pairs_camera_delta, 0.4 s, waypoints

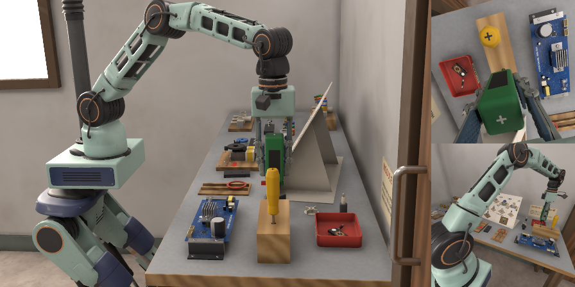R 136 52 1175, 5 96 28, -99 1 12, 41. Base. Camera 556, -5 -96 -28

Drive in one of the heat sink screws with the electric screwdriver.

position x=-13 y=-60 z=-15 rotation rx=+0.0 ry=+0.0 rz=-0.1 grip=-9 | base forward=+0 left=+0 turn_left=+0.0
